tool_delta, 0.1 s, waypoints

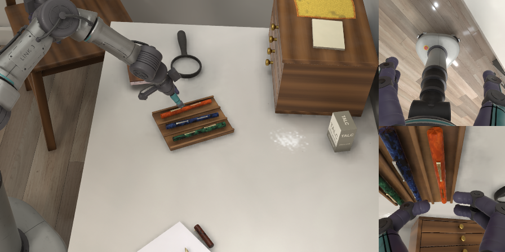R 3 1101 1105, 44 87 21, -43 0 90, 21, tips 0 -17 84, 8 16 84, -8 16 85. L -311 939 1166, 0 100 0, 68 0 -73, 83, tips 0 50 96, 8 -49 97, -8 -49 97. Camera 1156, 2 73 68, 100 -3 0

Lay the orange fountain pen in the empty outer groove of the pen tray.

R503499463499513500499t500500500i500500500m500500500 L500500499
